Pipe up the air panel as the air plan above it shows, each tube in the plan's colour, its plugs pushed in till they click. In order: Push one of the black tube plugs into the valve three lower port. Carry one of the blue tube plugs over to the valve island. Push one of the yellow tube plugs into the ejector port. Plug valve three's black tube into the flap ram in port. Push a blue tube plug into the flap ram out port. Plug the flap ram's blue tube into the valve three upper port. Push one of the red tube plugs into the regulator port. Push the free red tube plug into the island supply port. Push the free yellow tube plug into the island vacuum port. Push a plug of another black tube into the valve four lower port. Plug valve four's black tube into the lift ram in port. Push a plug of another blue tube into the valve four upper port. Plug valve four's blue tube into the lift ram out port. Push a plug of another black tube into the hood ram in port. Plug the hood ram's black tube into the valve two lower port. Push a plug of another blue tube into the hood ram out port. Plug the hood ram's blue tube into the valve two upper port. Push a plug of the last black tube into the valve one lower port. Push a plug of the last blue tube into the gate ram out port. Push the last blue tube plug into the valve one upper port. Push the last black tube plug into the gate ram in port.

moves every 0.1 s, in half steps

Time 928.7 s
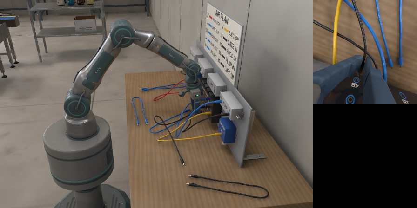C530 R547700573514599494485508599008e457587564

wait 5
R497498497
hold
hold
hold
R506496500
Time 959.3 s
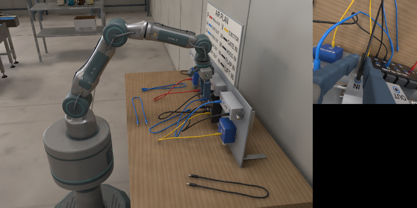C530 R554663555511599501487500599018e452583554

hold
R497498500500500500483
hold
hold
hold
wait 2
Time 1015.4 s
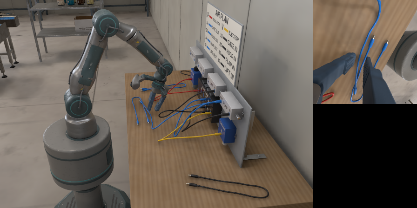C530 R485703589469595492408468476026e439577569

R500512500
R499504499
hold
R499498499
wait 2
R497508494501504499490
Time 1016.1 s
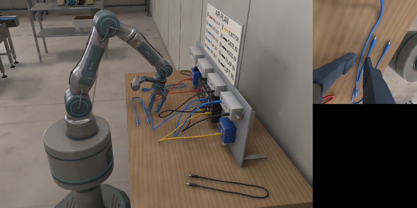C530 R485705589470595492408469476026e440578570

R496520490500508497500
R496530487500508497500
R498532491501506499500
R499526496501502499500
R499516499500500500493
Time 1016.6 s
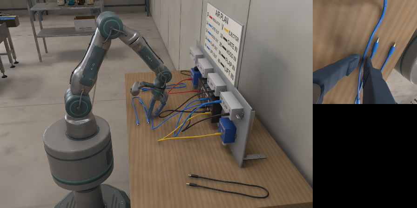C530 R485712587471596495406470481016e444580570

R497508500500500506500
R500504500498500513500
R501502499496500514500
R501502499496500514500
R499502499500500508500
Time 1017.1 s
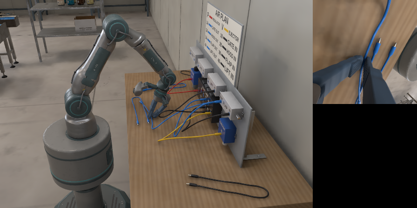C530 R485714587461592492410460482008e450584572

R499502499500500503500
R499502499500500500503
R499502499499500499503
R499502499500500497503
R499502499501500499497
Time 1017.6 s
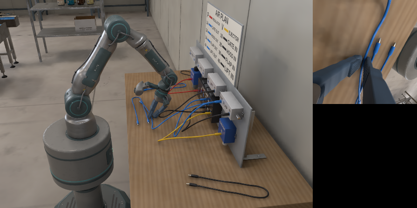C530 R485714587460591492410459482010e451584572

hold
hold
hold
hold
R504502496
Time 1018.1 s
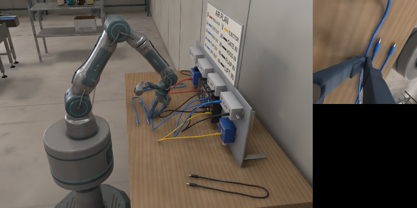C530 R485714587460591492411459482003e451584572

R518502490
R533500483500496497500
R544500477500490497500
R544500477500486500500
R542500478499484499500
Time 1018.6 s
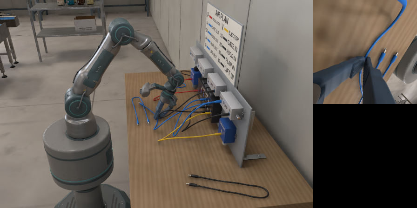C530 R495714583459591490412458476003e456587571

R542500478500486497500
R542500478500492497500
R538500479
R529498485
R519498488
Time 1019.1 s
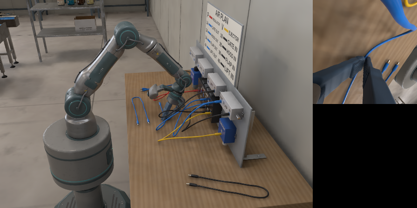C530 R504714579460591488414458472003e461591570

hold
hold
hold
hold
hold
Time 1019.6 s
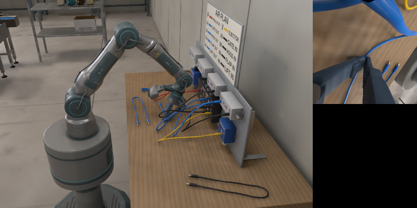C530 R505714578461591487413459472003e461591570

R497480500500500500507
R497456500
R499424499
R497400500500500500534
R497380503500502500500
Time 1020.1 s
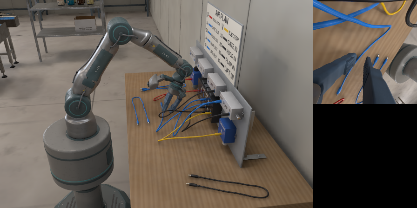C530 R505696579461591488413459472036e454586568

R495368510
R492368526500504500500
R488378549500504500500
R479408581500504500500
R473444608500504500500
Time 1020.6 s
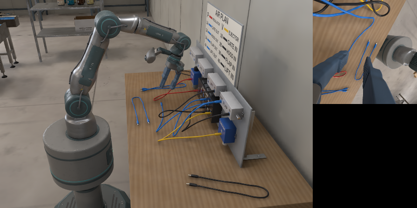C530 R502666592462592489412461474044e441578568

R471494620500506500500
R473540616
R478582589503504500500
R484608560503506500500
R491612532
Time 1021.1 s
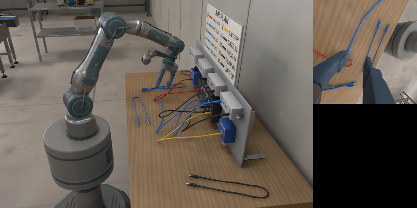C530 R496683616462592490411460478044e445583580

R496604514
R497584503
R497566500
R499546499
R499528499
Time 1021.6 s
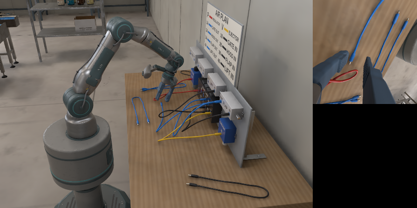C530 R496703617461592491411460478044e452589585

R499514499
hold
hold
R499498499
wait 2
R507506499501512499467
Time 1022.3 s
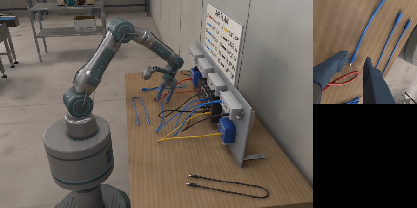C530 R496704617462592491410461479044e453589585

R516514499501522499500
R517520498500520500500
R510520499500514500500
R503518500
R499516499
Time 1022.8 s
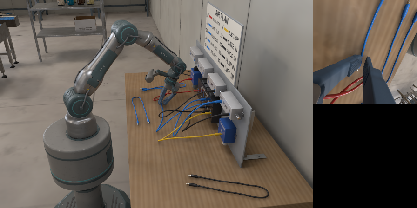C530 R499710617461592496408461491011e457592585

R499516499
R499512499
R499506499
hold
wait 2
R499500499
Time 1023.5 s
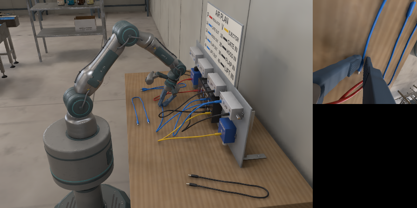C530 R499713617461592496408461491011e458594585

R499504499
R499506499
R499506499
R496508498
R496510498
R496508498500500500495
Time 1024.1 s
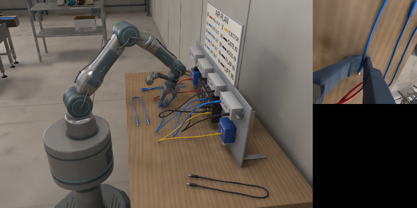C530 R500714617461592497408461491011e459594586

hold
hold
hold
hold
hold
R496500498
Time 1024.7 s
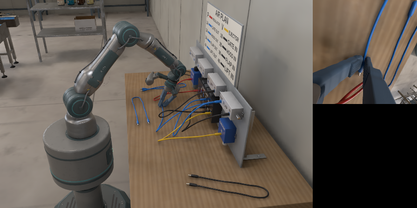C530 R500714617461592496408461491008e459594586

R496490498
R496476498
R499464499
R499464499
R497474497
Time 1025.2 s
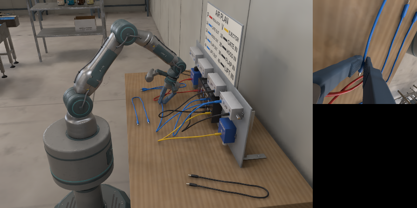C530 R499708618461592496408461491008e456592584

R499484499
hold
hold
hold
R497478497
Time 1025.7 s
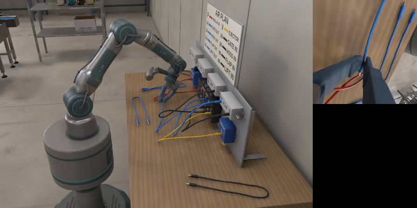C530 R499706618461592496408461491008e456591584

R497456497499502499500
R499430499500508497500
R499412499500518494500
R504400496501538489500
R510398491501556486500
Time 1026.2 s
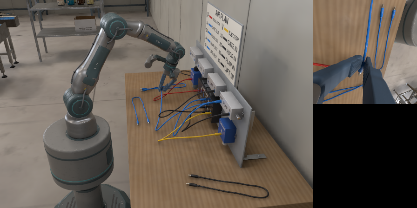C530 R500685617468594504406467511008e446583578

R518404481499564484500
R525410474497566484500
R534418464494566484500
R542428451492566485500
R550440442491566487500
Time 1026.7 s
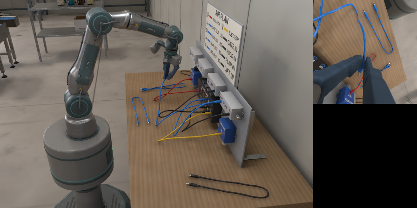C530 R510663608488598513427482566008e433575568

R554450435488566487500
R558462429485566489500
R561468427485566489500
R565472423485560492500
R565474423486552494500
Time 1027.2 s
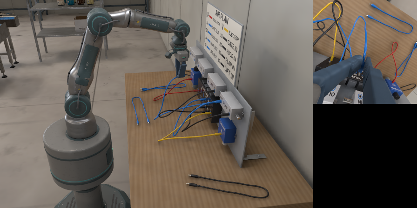C530 R527654589501600503477497597008e434575564

R569482433492534497500
R569492448496514498500
R561512472
R548526494
R532524503
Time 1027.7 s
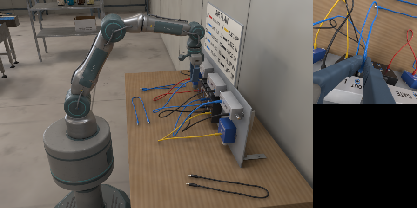C530 R543656580502600501488500599008e448581563

R520514504499500499500
R507506502
R501502501
hold
hold
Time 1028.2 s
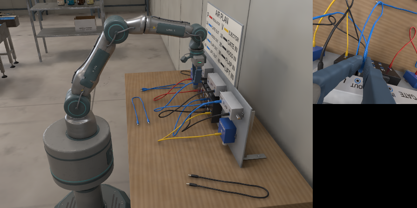C530 R545658581503600500488500599008e450583564

R499498499
hold
hold
R499496499
R503496500
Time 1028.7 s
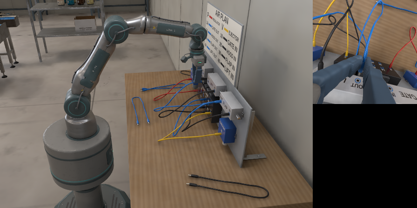C530 R546658581503600500488500599008e451583564

R507496502
R508496500
R507494502
R507494502
R507494502
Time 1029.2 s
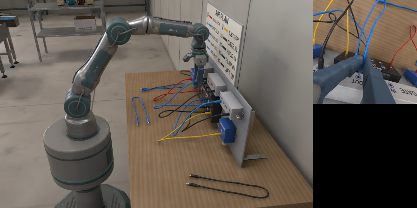C530 R548657581503600500488500599008e453584564

R508496500
R506498500
R504498499
R501500499
R500502500
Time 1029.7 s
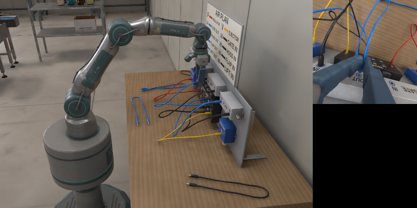C530 R550658581503600500488500599008e455586565

R501502501
R501500501
R501500499
R501502499
hold
